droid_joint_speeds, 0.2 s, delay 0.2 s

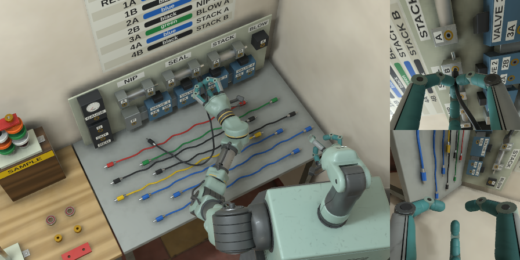R joints -11 17 -14 124 18 -51 43, 465 -163 141, 88 24 -42, 47 -23 85, 41, tips 0 -29 132, 25 15 133, -24 14 132. L joints 29 8 -35 74 -48 -61 122, 706 204 216, 93 37 0, 13 -32 -94, 5, tips 0 11 133, 8 -5 132, -9 -6 134. Torso joints 509. Base. Camera -391 358 1761, 51 -6 -86, -12 -99 -1

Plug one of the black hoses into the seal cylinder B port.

[0.00, 0.00, 0.00, 0.00, 0.00, 0.00, 0.00, 0.71, 0.000, 0.000, 0.000, 0.000, 0.000, 0.000, 0.000, 0.000, 0.000, 0.06, -0.01, 0.00, -0.11, -0.03, 0.05, 0.04, 1.00, 0.000, 0.000, 0.000, 0.000, 0.000, 0.000, 0.000, 0.000, 0.000, 0.000, 0.000, 0.000, 0.00]
